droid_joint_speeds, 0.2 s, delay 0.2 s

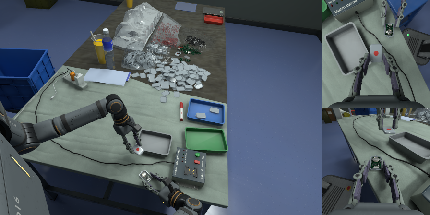R joints 27 -11 31 59 -81 60, 439 99 18, -21 91 -37, 97 22 0, 38. L joints -3 26 102 48 -86 -64, 445 242 82, 16 -39 -91, -94 -34 -1, 37. Torso joints 760. Camera 233 -213 865, 41 55 -73, 84 -55 6

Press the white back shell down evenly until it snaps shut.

[0.00, 0.00, 0.00, 0.00, 0.00, 0.00, 0.64, 0.00, -0.39, -0.20, -0.37, 0.08, -0.25, 0.72, 0.000]
